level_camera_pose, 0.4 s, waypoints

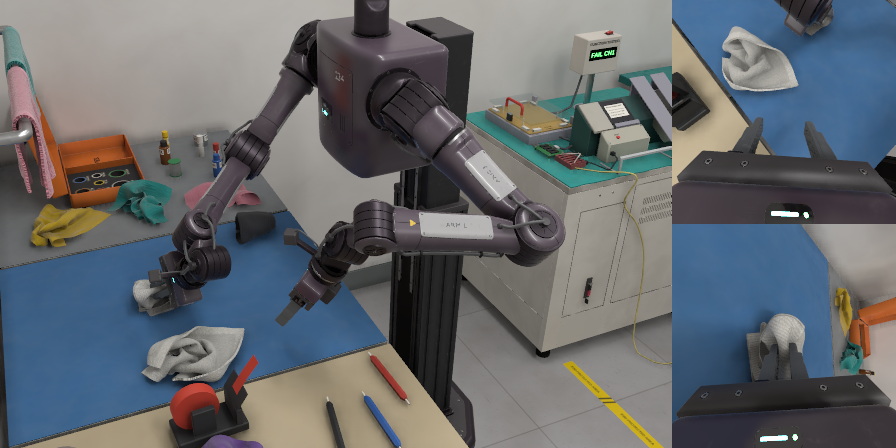R -387 923 1311, -66 61 44, -31 -75 58, 14. L -92 853 1148, -53 82 20, 35 0 94, 59. Base. Camera 1744, 0 50 86, 100 1 0
R403731578434561544469425558014 L477713537447582520535500594059 B500500500

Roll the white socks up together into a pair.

R403730578434562544469425558028
